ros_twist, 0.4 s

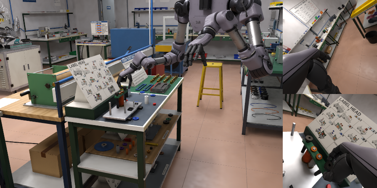R 392 -418 941, 2 -3 -100, 83 -56 4, 34, tips 15 22 125, 23 72 125, 5 71 126, -11 40 66, -27 38 59. L 438 231 1196, 13 16 -98, -99 11 -12, 96, tips 15 12 123, 26 -105 124, 5 -106 125, -16 -106 122, -40 -102 103. Base. Camera 1345 1000 1424, -58 -76 -30, -79 62 -2

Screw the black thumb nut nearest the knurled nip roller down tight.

right_twist: {linear: {x: -0.003, y: 0.002, z: -0.002}, angular: {x: 0.02, y: 0.02, z: 2.00}}
right_gripper: {position: 0.034}
right_thumb: {thumb_x: 0.000, thumb_y: 0.000, thumb_z: 0.000}
right_index: {index_x: 0.000, index_y: 0.000, index_z: 0.000}
right_middle: {middle_x: 0.000, middle_y: 0.000, middle_z: 0.000}
right_ring: {ring_x: 0.000, ring_y: 0.000, ring_z: 0.000}
right_little: {little_x: 0.000, little_y: 0.000, little_z: 0.000}
left_twist: {linear: {x: 0.000, y: 0.000, z: 0.000}, angular: {x: 0.00, y: 0.00, z: 0.00}}
left_gripper: {position: 0.096}
left_thumb: {thumb_x: 0.000, thumb_y: 0.000, thumb_z: 0.000}
left_index: {index_x: 0.000, index_y: 0.000, index_z: 0.000}
left_middle: {middle_x: 0.000, middle_y: 0.000, middle_z: 0.000}
left_ring: {ring_x: 0.000, ring_y: 0.000, ring_z: 0.000}
left_little: {little_x: 0.000, little_y: 0.000, little_z: 0.000}
cmd_vel: {linear: {x: 0.000, y: 0.000}, angular: {z: 0.000}}
